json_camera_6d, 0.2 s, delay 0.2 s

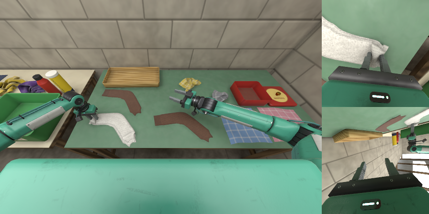R 81 -77 662, -84 -33 42, -52 70 -49, 59. L -460 77 738, 1 58 81, -99 9 -5, 26. Base. Head 0 54. Camera 661, 0 -58 -81
{"right": {"position": [0.081, -0.077, 0.662], "rotation": [0.135, 0.633, 0.763, -0.523, 0.699, -0.488], "gripper": 0.059}, "left": {"position": [-0.460, 0.077, 0.738], "rotation": [0.103, 0.809, -0.579, -0.995, 0.088, -0.053], "gripper": 0.026}, "base": [0.000, 0.000, 0.000], "head": [0.002, 0.949]}

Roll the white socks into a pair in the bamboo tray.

{"right": {"position": [0.081, -0.077, 0.662], "rotation": [0.135, 0.633, 0.762, -0.523, 0.699, -0.488], "gripper": 0.059}, "left": {"position": [-0.454, 0.079, 0.741], "rotation": [0.102, 0.806, -0.583, -0.995, 0.089, -0.052], "gripper": 0.016}, "base": [0.000, 0.000, 0.000], "head": [0.003, 0.948]}
